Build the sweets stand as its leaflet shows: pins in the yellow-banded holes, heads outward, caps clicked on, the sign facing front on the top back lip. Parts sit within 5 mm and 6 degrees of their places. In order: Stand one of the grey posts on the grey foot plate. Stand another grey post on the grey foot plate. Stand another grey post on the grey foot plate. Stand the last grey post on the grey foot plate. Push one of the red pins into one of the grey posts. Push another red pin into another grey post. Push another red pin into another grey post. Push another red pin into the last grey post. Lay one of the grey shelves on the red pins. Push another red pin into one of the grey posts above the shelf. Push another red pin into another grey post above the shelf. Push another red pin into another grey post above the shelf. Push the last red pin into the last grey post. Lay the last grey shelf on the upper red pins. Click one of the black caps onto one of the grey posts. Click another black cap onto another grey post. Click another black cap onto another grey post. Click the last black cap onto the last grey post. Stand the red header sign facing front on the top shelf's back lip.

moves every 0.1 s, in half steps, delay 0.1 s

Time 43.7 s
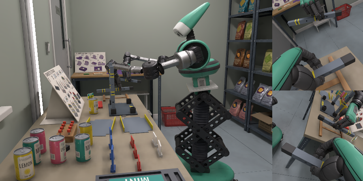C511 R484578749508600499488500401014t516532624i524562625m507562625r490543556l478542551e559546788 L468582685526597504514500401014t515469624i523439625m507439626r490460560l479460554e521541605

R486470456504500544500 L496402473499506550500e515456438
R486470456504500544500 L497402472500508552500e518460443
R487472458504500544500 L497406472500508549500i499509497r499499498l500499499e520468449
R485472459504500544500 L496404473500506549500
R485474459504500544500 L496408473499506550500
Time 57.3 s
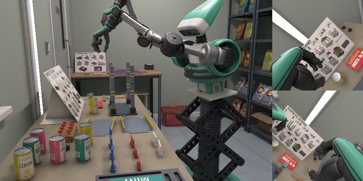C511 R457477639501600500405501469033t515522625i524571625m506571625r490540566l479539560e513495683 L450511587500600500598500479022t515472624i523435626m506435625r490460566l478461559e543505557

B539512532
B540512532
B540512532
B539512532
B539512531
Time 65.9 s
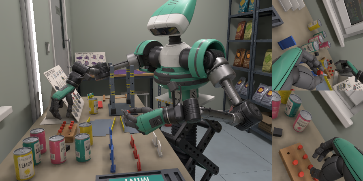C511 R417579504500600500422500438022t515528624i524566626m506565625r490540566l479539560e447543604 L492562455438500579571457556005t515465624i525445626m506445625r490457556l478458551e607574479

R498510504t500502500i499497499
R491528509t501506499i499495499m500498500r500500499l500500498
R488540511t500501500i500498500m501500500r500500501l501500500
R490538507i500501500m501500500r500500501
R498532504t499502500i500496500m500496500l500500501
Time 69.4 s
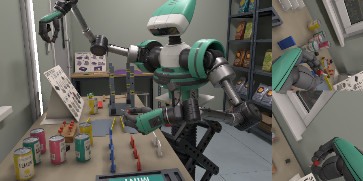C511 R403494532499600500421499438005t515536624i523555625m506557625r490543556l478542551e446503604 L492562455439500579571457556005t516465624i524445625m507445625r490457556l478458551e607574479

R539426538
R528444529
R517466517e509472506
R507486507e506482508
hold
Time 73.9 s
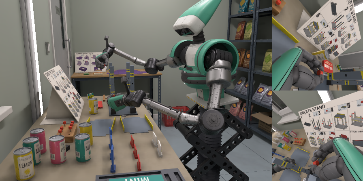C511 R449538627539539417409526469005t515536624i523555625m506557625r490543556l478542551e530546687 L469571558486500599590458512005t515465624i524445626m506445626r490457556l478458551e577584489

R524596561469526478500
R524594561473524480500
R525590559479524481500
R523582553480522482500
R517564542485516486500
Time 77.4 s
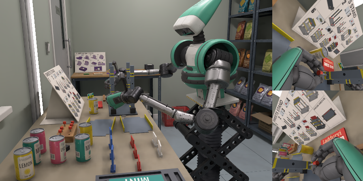C511 R456569641519510402410542487006t515536624i524555625m506557625r489543556l478542551e554554697 L468571565489506599590458513005t516465624i524445625m506445625r490457556l478458551e572583491

Rt501506499i499497499m500496498r500500501
hold
L501500502
L502500499
L502498496
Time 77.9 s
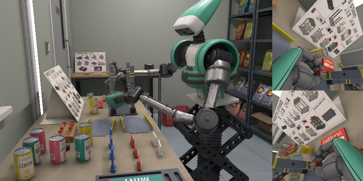C511 R456569641519510402410542487006t515535624i524555625m506557625r490543557l478542551e554554697 L468571565489506599590458512005t516465624i524445626m506445625r490457556l478458551e572583491

L503498493t501493498i498506498m500502499
L502500489
L502500489
hold
L500498497
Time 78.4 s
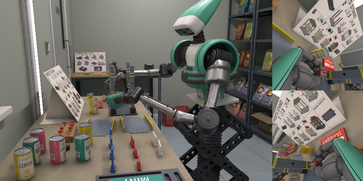C511 R456569641519510402410542487006t515535624i524555625m506557625r490543557l478542551e554554697 L468571563489506599590458512005t515465624i524445626m506445625r490457556l478458551e573583490

hold
hold
L500500503503498500500
L502500506506494501500
L501500509
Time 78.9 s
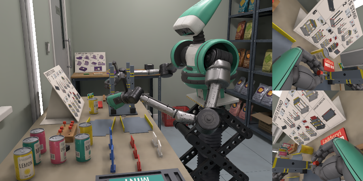C511 R456569641519510402410542487006t515535624i524555625m506557625r490543557l478542551e554554697 L468570563489505599590458513005t515465624i524445626m506445625r490457556l478458551e573583490

L500500510
L497500510
L499500508
hold
hold
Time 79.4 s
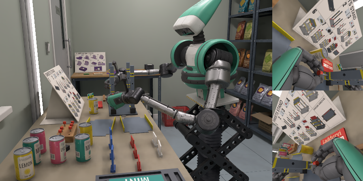C511 R456569641519510402410542487006t515535624i524555625m506557625r490543557l478542551e554554697 L468571565486503599590458514005t515465624i524445626m506445625r490457556l478458551e573584491

L501500502
hold
hold
hold
Rt501507497 L500498497
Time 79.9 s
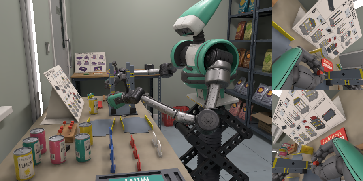C511 R456569641519510402410542487006t515535624i524555625m506557625r490543557l478542551e554554697 L468571565486503599590458514005t515465624i524445626m506445625r490457556l478458551e573584492

L501498494
L501500492
L501500492
L502500489
L502498489
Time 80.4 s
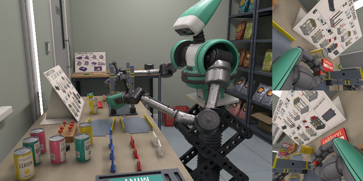C511 R456569641519510402410542487005t515536623i524555625m506557625r490543557l478542551e554554697 L468571564486503599590458514005t515465624i524445626m506445625r490457556l478458551e574584491

L501498492
hold
hold
Lt500493498
hold
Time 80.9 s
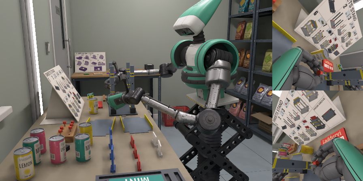C511 R456569641519510402410542487005t515536623i524555625m506557625r490543557l478542551e554554697 L468571562486503599590458514005t515465624i524445626m506445625r490457556l478458551e574584490

hold
L499498506502500499500
L498498514
L499498516
L499498513
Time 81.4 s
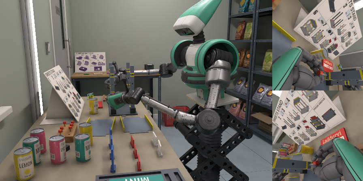C511 R456569641519510402410542487005t515536623i524555625m506557625r490543557l478542551e554554697 L468570564487503599589457513005t515465624i524445626m506445625r490457556l478458551e574584491

L499498508
hold
L500500500
hold
hold
hold
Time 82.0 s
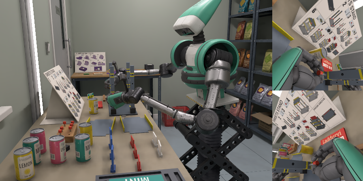C511 R456569641519510402410542487005t515536623i524555625m506557625r490543557l478542551e554554697 L468570565486503599589457513005t515465624i524445626m506445625r490457556l478458551e573584492

R502500489 L500500510
R504500478t501505499 L498500521t501495498i499505498m500502499
R504500475t500502500i500499500m500499500 L497498527t500498500i500502500m500501500
R504498478t500499500i500501500m500501500 L496500522t500501500i500499500m500499500
Ri500502500m500502500 Lt500501500i500498500m500498500
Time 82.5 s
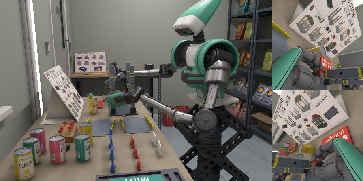C511 R457570637519510402410542487007t515535624i524555625m506557625r490543557l478542551e554555697 L467570570487503599589457513007t515466624i524445626m506444626r490457556l478458551e572585494

Rt500498500i500502500m500502500 L501500504t500502500i499498500m500498500
Rt500498500i500503500m500503500 Lt500502500i500497500m500497500
Rt500496500i500504500m500504500 L500498497t500505500i500493500m500494500r500501501l500501501
R497500512t500498500i500505500m500504500r500499502l500499501 L501500487t500504500i500493500m500494500r500501502l500500503
R493502522t500498500i500505500r500498504l501498503 L500504476t501501500r500502506l500501503
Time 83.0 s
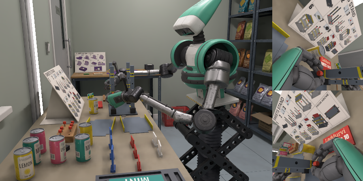C511 R457570636519510402410542487015t515531624i524560625m506562625r490543557l478542551e555555697 L467570570486503599589457513017t514471624i524439626m506439625r490458556l478459552e571585495

R486506518r500498506l501498505 L493508476r500501504l501503504
R480510507l500499503 L486508483r500502504l501502505
R483508497r500501503l500500502 L485506496r500502503l500500503
R489506491r500500502l500500502 L486506505r500501503l500499503
R496502488r500500502 L493502510i500500499l500500502
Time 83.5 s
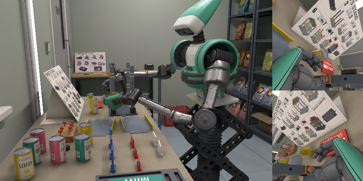C511 R453571639519510402410542487019t515530624i524564625m506564625r490542563l478539556e551557695 L465572566487503599589457513020t515471624i523435626m506436626r490461563l478461558e571585493

R501500487t500499501l501500502 L498500511
Rr500499501 L500500507r500499501
Rr500499501l501500502 Lr500499501
R500500503 L500500497r500499501
R500500507 L501500492
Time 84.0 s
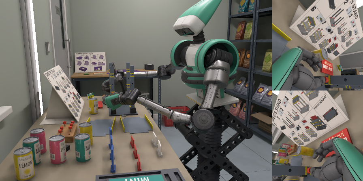C511 R453572637519510402410542487020t515529625i524564625m506564625r490540566l479539559e551557694 L464572568486503599589457513020t515471624i523436625m506436626r490460565l478461560e570585495

R498498514 L502500486
R497498520 L503498480
R497498524500498500500 L504498475
R497500524 L503498476
L502500486
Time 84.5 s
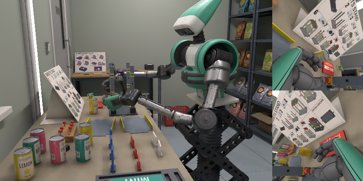C511 R452572642520510402410542486020t515529625i524564625m506564625r490540566l479539559e550557694 L465572563486503599589457514020t515471624i523436625m506436626r490460566l478461560e571584493

hold
R501500502
L500498500
hold
hold
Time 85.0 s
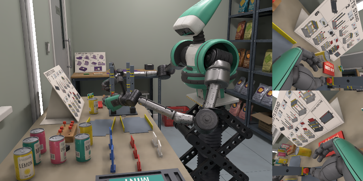C511 R452572643520510402410542486020t515529625i524564625m506564625r490540566l479539559e550557694 L465572562486503599589457513020t515471624i523436625m506436626r490460566l478461560e572584492

hold
hold
R496480515502494503500 L504488478t500501500i500499500m500499500
R491458529506486508500 L507474461
R489426513511478512500 L506448467
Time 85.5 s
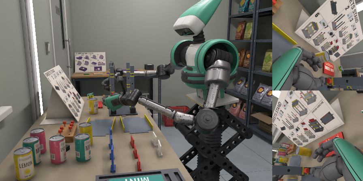C511 R452569645522511403410541484020t515529625i524564625m506564625r490540566l479539559e549556694 L465571559486503599589457514021t515471624i523435625m506435626r490460566l478461560e572584491

R492406486514470517500 L502426486501502502500
R495394472520466520500 L500420497
R495392469525466521500 L500430500
R495390469529470524500 L500446500
R497390468533472526500 L500460500
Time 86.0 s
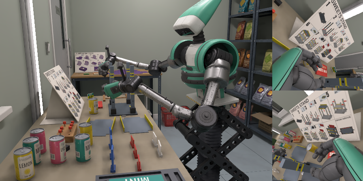C511 R451545642544532416411531466020t515529625i524564625m506564625r490540566l479539559e534548689 L465554557487502599590458513022t515472625i523435625m506435626r490460566l478461560e568579487

R498390470536476526500 L502478499
R499392471537480528500e451426469
R501396470540484528500e459422470
R501400470540488528500
R502402472540494528500
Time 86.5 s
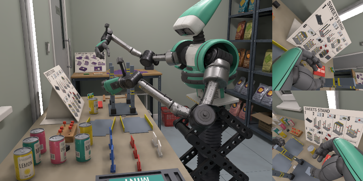C511 R450519635546568442412524458020t515529625i524564625m506564625r490540566l479539559e520530681 L465550556487502599590458513022t515472625i523435625m506435626r490460566l478461560e566578486

R502404472543498529500
R505408472543504529500
R506410471541508530500
R505412472538512529500
R505416472538514529500
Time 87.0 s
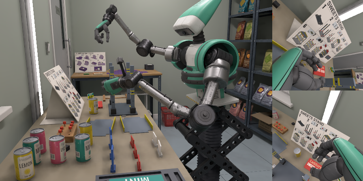C511 R450496629525593472407515467020t515529625i524564625m506564625r490540566l479539559e514511671 L465550556487502599590458513022t515472625i523435625m506435626r490460566l478461560e566578486

R504422475534516527500e507432473
R503430476530518525500e514434478 Le501494494
R503446483524516520500e510450480
R503462488518510514500e504470482
R501484494e503486490
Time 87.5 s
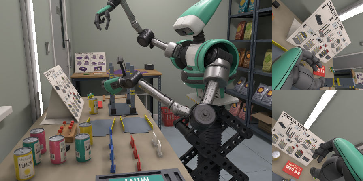C511 R450478624502600497401501484020t515529625i524564625m506564625r490540566l479539559e515494664 L466550556487502599590458513022t515472625i523435625m506435626r490460566l478461560e566577485

R499494498502502503500 L498500501
hold
hold
hold
hold
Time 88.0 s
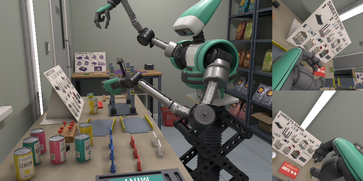C511 R450477624500600500401500485020t515529625i524564625m506564625r490540566l479539559e516493663 L465550557487502599590458513022t515472625i523435625m506435626r490460566l478461560e566578485

hold
R502500499
R503500500
hold
hold
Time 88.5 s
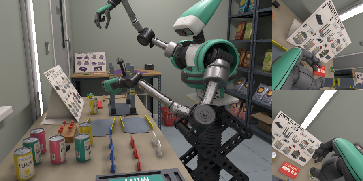C511 R450477624500600500401500485020t515529625i524564625m506564625r490540566l479539559e516493663 L465550556487502599590458513022t515472625i523435625m506435626r490460566l478461560e566578485

hold
B501500502
B505498511
B511496525
B518494541
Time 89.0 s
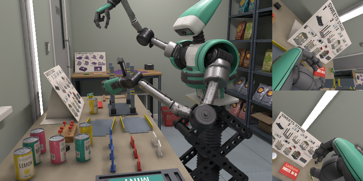C511 R449477621499600500401499483020t515529625i524564625m506564625r490540566l479539559e514493662 L465550554485502599590458515022t515472625i523435625m506435626r490460566l478461560e566578485

B524492553
B528491563
B531490570
B533490575
B533490575
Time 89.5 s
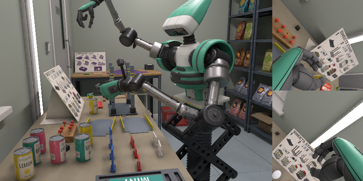C511 R429477590500600500407500462020t515529625i524564625m506564625r490540566l479539559e487493646 L459550528464502593584458533022t515472625i523435625m506435626r490460566l478461560e573578482

B531491571
B528491564
B524492554
R504496502 B518494542
B512496528
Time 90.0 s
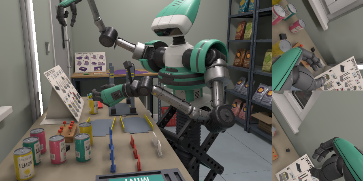C511 R416477551500600500419500442020t515529625i524564625m506564625r490540566l479539559e459493618 L460550498444502582574458552022t515472625i523435625m506435626r490460566l478461560e582578480

B506498513
hold
hold
hold
hold
